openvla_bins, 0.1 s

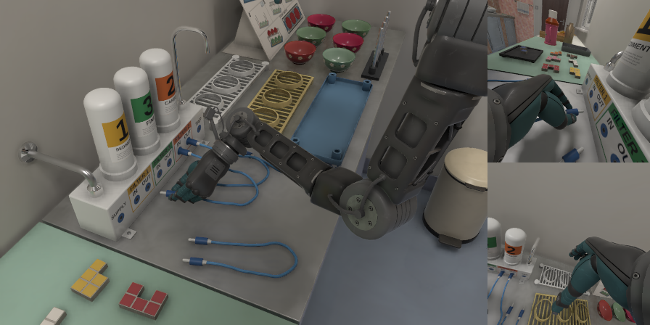R 28 -380 945, -10 76 64, -77 -46 44, 96, tips 15 -12 123, 21 106 124, 4 106 125, -13 107 122. L -158 70 981, -71 45 54, 15 -65 74, 3, tips 16 -34 124, 16 -59 125, 6 -44 63, -10 -42 56. Base. Camera 737, 0 -76 -65

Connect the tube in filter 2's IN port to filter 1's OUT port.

128 128 128 128 128 128 255 128 128 128 128 128 128 128 128 128 128 128 128 127 127 125 128 137 137 0 128 128 128 128 128 128 128 128 128 128 128 128 128 128 128
